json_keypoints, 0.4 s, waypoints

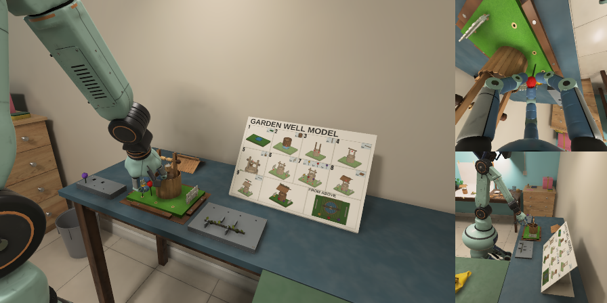R 341 26 91, 41 20 -89, -48 88 -2, 17, tips 0 -15 147, 14 9 147, -15 9 147. Base. Camera -148 -398 454, 87 31 -37, 35 -94 4
{"arm": {"points": [292.2, 1.8, 198.2, 350.1, 10.1, 91.8, 332.3, 42.5, 91.1], "thumb": [0.0, -15.3, 146.6], "index": [14.3, 8.9, 147.0], "middle": [-14.9, 8.8, 147.3]}, "base": [0.0, 0.0, 0.000]}

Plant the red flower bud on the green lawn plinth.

{"arm": {"points": [293.5, -6.0, 186.5, 351.6, -0.5, 80.3, 335.9, 30.3, 78.8], "thumb": [0.0, -14.5, 146.7], "index": [13.3, 8.1, 146.7], "middle": [-12.9, 7.7, 146.3]}, "base": [-0.2, -0.1, 0.000]}
